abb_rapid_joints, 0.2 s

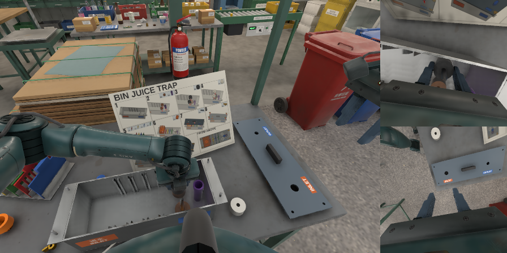R joints 101 72 -82 115 -79 105 -60, 382 -328 316, 0 0 -100, 97 26 0, 44. L joints 72 23 -100 109 -121 83 -75, 384 51 57, 16 5 -99, 26 -97 -1, 45. Torso joints 490. Base. Camera 111 3 572, 72 2 -69, 3 -100 0
T_ROB_R: MoveAbsJ [101.0,71.7,-81.7,114.9,-79.0,105.5,-60.0], vmax, fine, tool0;
T_ROB_R: g_MoveTo 44.3;
T_ROB_L: MoveAbsJ [71.8,23.3,-99.6,108.9,-120.8,83.2,-74.8], vmax, fine, tool0;
T_ROB_L: g_MoveTo 44.6;
Set_torso [490.3];
Set_base [0.0,0.0,0.0];

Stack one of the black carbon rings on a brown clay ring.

T_ROB_L: MoveAbsJ [71.6,23.3,-99.7,108.7,-121.0,83.0,-74.8], vmax, fine, tool0;
T_ROB_L: g_MoveTo 33.0;
Set_base [0.1,0.1,0.0];
